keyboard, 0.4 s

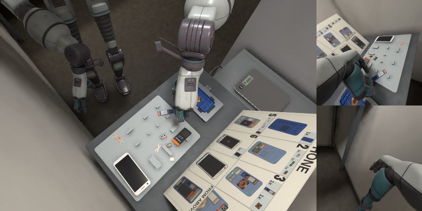R -323 909 403, 1 100 0, -22 0 -98, 119, tips 21 -14 152, 30 130 154, 6 130 154. L 96 598 239, -6 100 2, -9 -3 100, 12, tips 24 -35 133, 26 -79 135, 9 -54 92. Base. Camera 1482, 5 93 38, 100 -5 0

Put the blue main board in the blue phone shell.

L> d2 f2 w1 k1 q8 l1 x4 thumb 0 -3 0
